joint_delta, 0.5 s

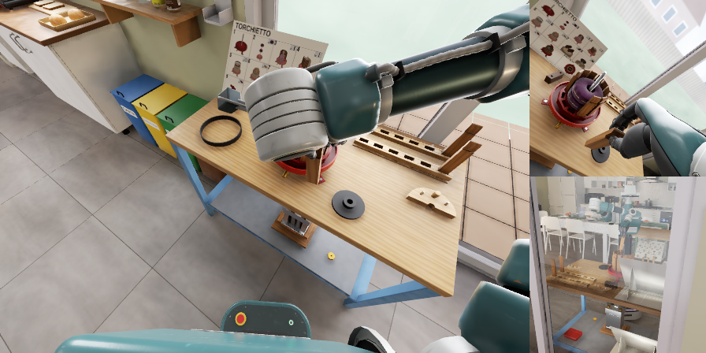R joints 120 30 -99 136 78 -112 127, 411 -81 275, 14 -18 -97, 85 -49 21, 5, tips 14 36 124, 24 55 125, 6 57 125, -10 43 56, -22 42 51. Torso joints 622. Base. Camera 126 2 574, 58 4 -81, 6 -100 0

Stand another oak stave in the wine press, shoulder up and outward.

R555348311294461685463495t502510497i499493497m500496498r500499500l501500500 T501 B500500500
